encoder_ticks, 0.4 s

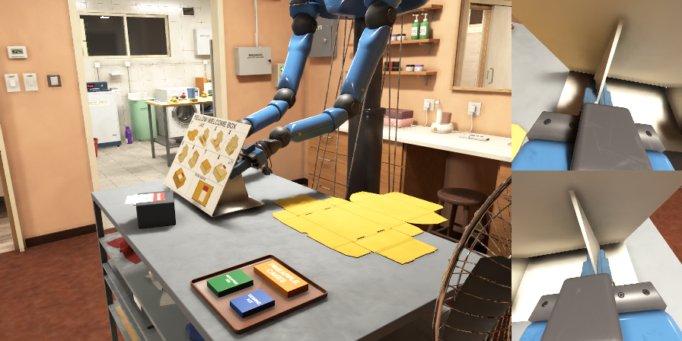R joints -18 23 58 -49 -25 56, 739 -74 955, 91 -4 -42, -5 -100 0, 7. L joints -4 20 62 -3 -17 3, 751 178 956, 90 -4 -43, -5 -100 0, 7. Torso joints 796. Base. Camera 1416 1282 1316, -55 -79 -26, -82 58 -3
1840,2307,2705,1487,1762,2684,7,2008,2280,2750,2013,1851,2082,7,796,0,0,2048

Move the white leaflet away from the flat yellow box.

1907,2300,2716,1588,1806,2560,0,1943,2318,2693,1804,1858,2312,0,796,0,0,2048
